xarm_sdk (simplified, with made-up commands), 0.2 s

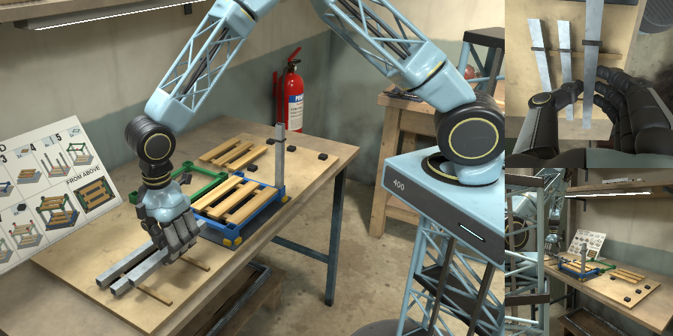R 693 -214 94, -4 -2 -100, -52 85 0, 14, tips 0 -19 175, 30 18 178, 0 18 178, -30 18 178. Base. Camera 831 584 718, -36 -81 -47, -91 41 -2
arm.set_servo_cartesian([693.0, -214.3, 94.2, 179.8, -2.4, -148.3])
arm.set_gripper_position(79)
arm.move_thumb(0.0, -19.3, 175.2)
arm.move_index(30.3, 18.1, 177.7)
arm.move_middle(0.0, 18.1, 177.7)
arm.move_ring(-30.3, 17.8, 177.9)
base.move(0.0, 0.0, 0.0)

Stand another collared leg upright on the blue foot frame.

arm.set_servo_cartesian([653.1, -253.5, 121.7, 179.0, -14.5, -148.5])
arm.set_gripper_position(0)
arm.move_thumb(0.0, 0.7, 167.2)
arm.move_index(30.3, 6.2, 173.8)
arm.move_middle(0.0, 7.1, 173.4)
arm.move_ring(-30.3, 5.3, 173.0)
